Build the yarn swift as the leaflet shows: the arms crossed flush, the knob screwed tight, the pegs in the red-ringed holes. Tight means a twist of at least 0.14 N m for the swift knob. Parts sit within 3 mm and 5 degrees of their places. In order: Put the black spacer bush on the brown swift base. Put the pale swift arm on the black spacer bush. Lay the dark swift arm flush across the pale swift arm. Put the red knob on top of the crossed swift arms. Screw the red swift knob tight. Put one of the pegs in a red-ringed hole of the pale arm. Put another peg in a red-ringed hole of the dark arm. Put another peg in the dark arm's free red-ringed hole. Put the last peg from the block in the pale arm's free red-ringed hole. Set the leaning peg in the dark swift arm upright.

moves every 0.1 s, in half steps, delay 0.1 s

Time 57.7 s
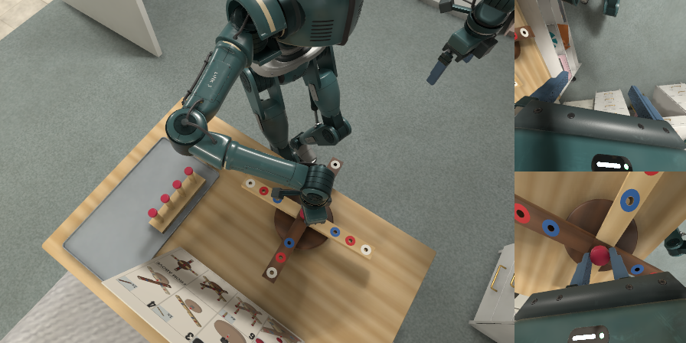C566 R529723315500600500484500599032e459658342 L614666388500600499582500557110e656630449

R500500502500498500508
hold
hold
R500500498500492500500
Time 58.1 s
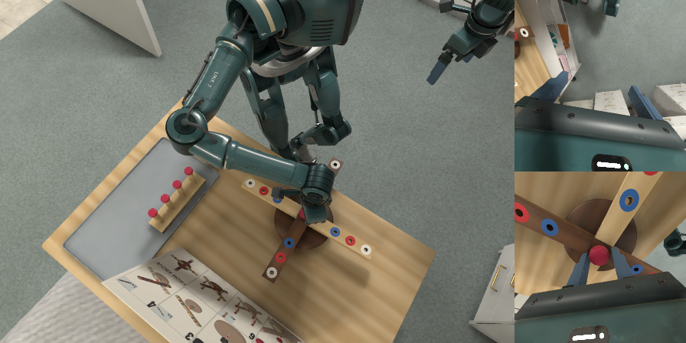C566 R530723316500600500483500599040e459658342 L614666389500600499582500557110e656630449

R500500500500456500500
R500500502500416500500e498492500
R500500502498396500500
R498500500498392500500
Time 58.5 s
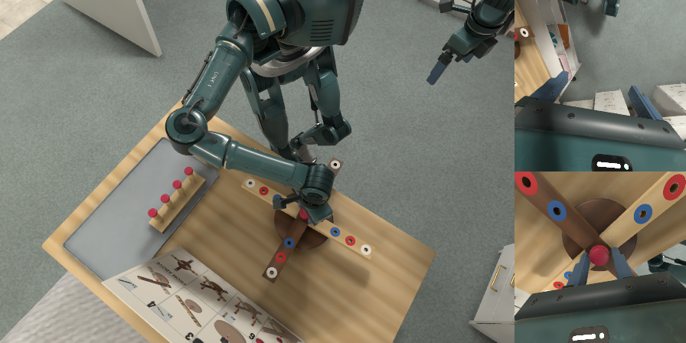C566 R530723316500600500453500588040e459657342 L614666388500600499582500557110e656630449

R498502500500390500500
R498500500500392502500
R498500500498392502500
R500500500498392500500e498492500
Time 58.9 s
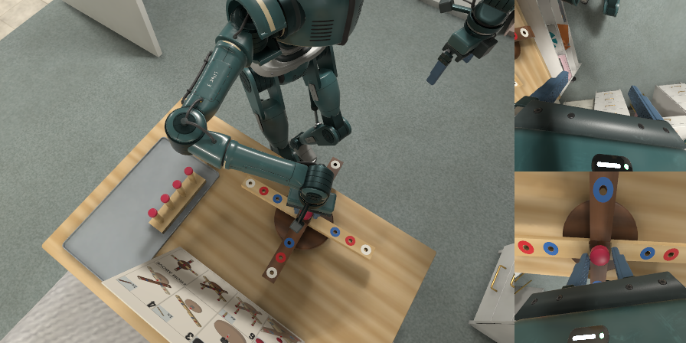C566 R529723316500600500402500517040e459657342 L614666388500600499582500557110e656630449

R498500498500392500500
R498498498500392500500
R500500500500392500500
R500500500498392500500
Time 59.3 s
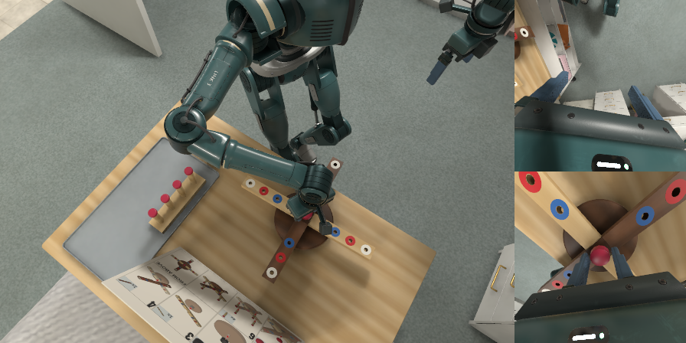C566 R529723316500600500419500441040e459656342 L614666388500600499582500557110e656630449

R500500498498390500500
R498500498500392502500e498494500
R500500498500394502500
R502500498500392500500
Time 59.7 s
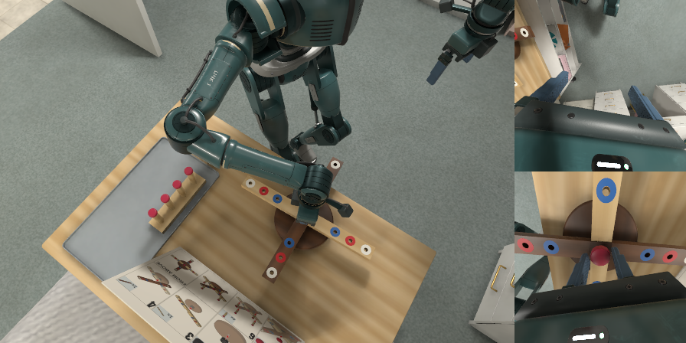C566 R529723315500600500486500401040e459656342 L614666388500600499582500557110e656630449

R500500500500390500500
R500500500498392500500
R502500500498392500500e504494498
R502500498500392500500
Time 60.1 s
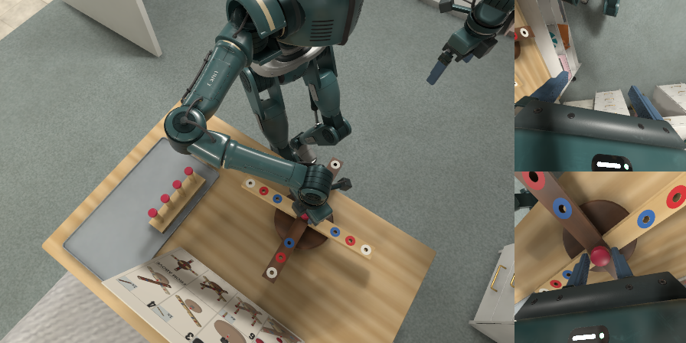C566 R529723315500600500562500422040e459656342 L614666388500600499582500557110e656630449

R502498498500392500500
R500500500498392502500
R500500500498392502500
R502500500500390500500
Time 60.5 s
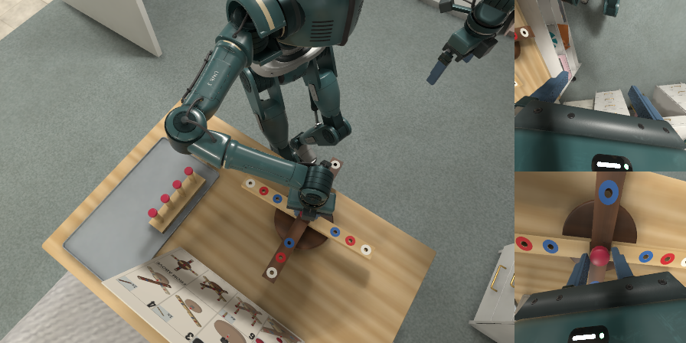C566 R529723315500600500600500490040e459656342 L614666388500600499582500557110e656630449

R502500500500392500500e500496500
R502500502498400500500
R502500502498436500500
hold
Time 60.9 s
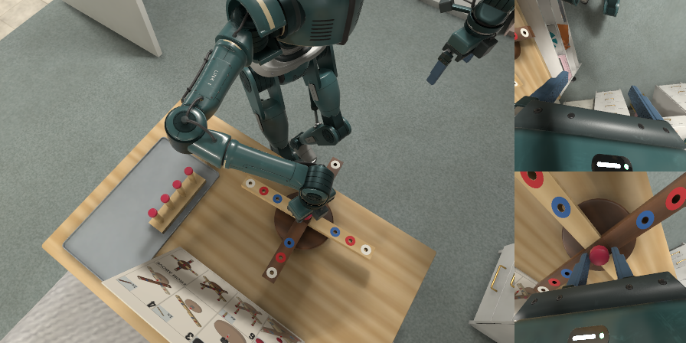C566 R530722315501600500580500561040e459655342 L614666388500600499582500557110e656629449

hold
R498500500500500502480
hold
hold
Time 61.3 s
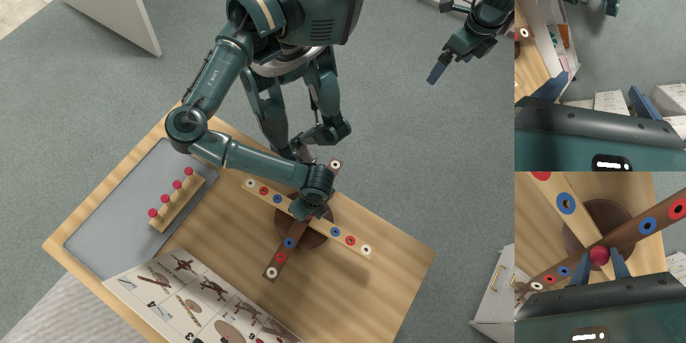C566 R529723315500600499577501564033e459656341 L614666388500600499582500557110e656629449

hold
R502500502502508500500
R502500500502546498500
R500500500500586498500
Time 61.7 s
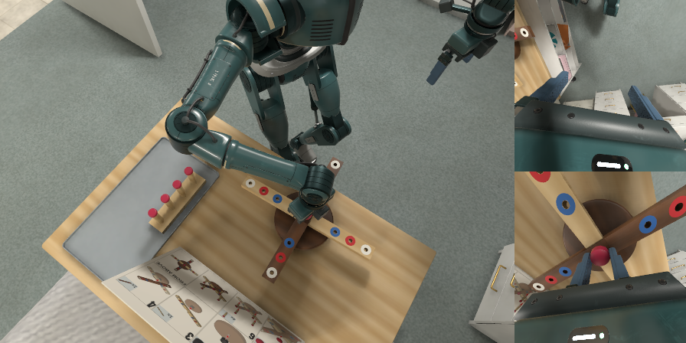C566 R529723315499600500581501559032e460656341 L614666388500600499582500557110e656629449

R500500500500604498500e498496500
R500500500502606498500
R500500500502608498500
R500500500500610498500
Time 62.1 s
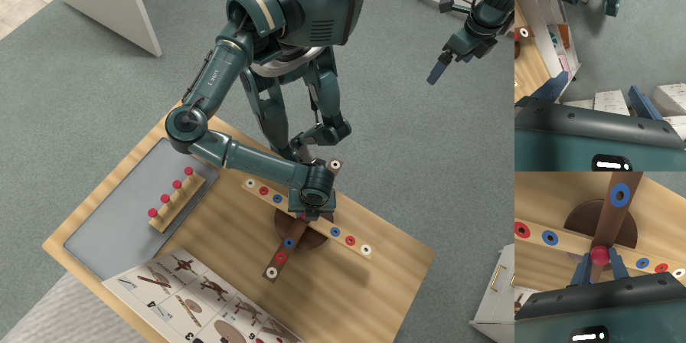C566 R529723315499600500599501488032e460655341 L614666388500600499582500557110e656630449

R500500502500610498500
R500500502500608496500
R500500502500608496500e494498503
R500500502500608498500
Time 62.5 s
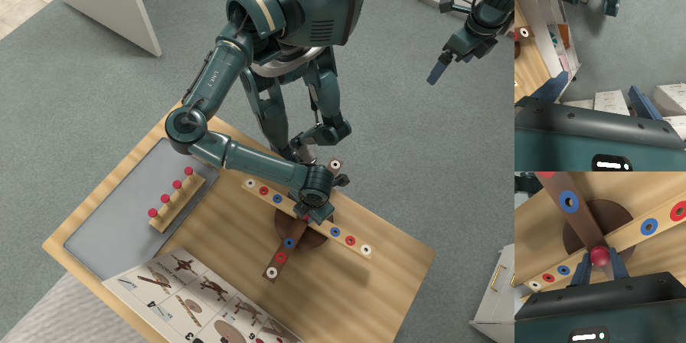C566 R529723315499600500559500419032e459656342 L614666388500600499582500557110e656630449

R500500502500608498500
R500500502500606498500
R500500502500608498500
R500500502500610500500e498494500
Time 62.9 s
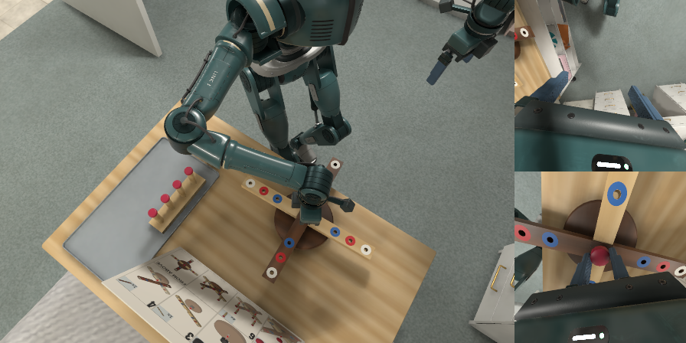C566 R529723315500600500483500401032e459657342 L614666388500600499582500557110e656630449

R500500502500608500500
R500500502502608500500
R500500502502610498500
R502500502500608498500
